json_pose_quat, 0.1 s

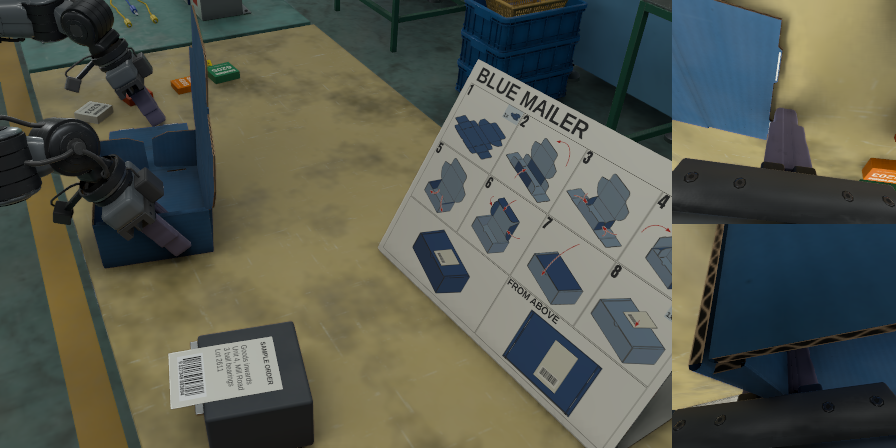R 627 -121 880, 56 4 -83, -3 100 3, 14. L 594 283 867, 42 -8 -91, -3 99 -10, 0. Base. Camera 691 -920 1489, 16 78 -60, 98 -20 0
{"right": {"position": [0.627, -0.121, 0.880], "rotation": [0.292, -0.011, 0.956, 0.019], "gripper": 0.014}, "left": {"position": [0.594, 0.283, 0.867], "rotation": [0.213, -0.026, 0.976, -0.046], "gripper": 0.000}, "base": [0.000, 0.000, 0.000]}

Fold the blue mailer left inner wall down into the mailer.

{"right": {"position": [0.624, -0.121, 0.869], "rotation": [0.300, -0.008, 0.954, 0.023], "gripper": 0.009}, "left": {"position": [0.593, 0.271, 0.878], "rotation": [0.211, -0.035, 0.973, -0.089]}}
